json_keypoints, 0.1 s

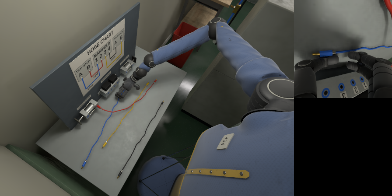R 735 -267 17, 38 46 -80, -33 88 35, 21, tips 0 -22 159, 15 22 160, -15 21 160. Base. Camera 383 207 1011, 13 -49 -86, -86 -49 15
{"arm": {"points": [689.8, -322.6, 113.1, 741.9, -285.0, 9.6, 728.1, -248.9, 24.0], "thumb": [0.0, -22.3, 158.5], "index": [15.2, 21.5, 160.2], "middle": [-15.2, 21.4, 160.2]}, "base": [0.0, 0.0, 0.000]}

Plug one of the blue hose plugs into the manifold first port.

{"arm": {"points": [661.4, -322.9, 113.6, 713.6, -285.5, 10.2, 699.8, -249.3, 24.5], "thumb": [0.0, -22.6, 158.2], "index": [15.2, 21.5, 160.3], "middle": [-15.2, 21.5, 160.2]}}
